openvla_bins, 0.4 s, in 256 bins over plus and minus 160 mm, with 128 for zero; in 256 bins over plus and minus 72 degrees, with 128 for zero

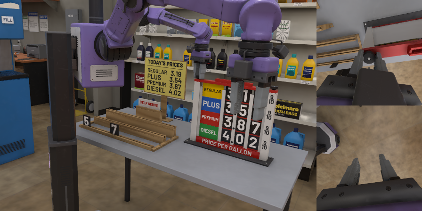R 198 13 630, -4 96 26, 65 22 -73, 47. L 201 -146 1387, -4 96 26, 56 24 -79, 29. Base. Camera 558, 4 -96 -26

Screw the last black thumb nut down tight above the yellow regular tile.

128 128 128 128 128 128 128 128 129 128 124 206 149 52 128 128 128
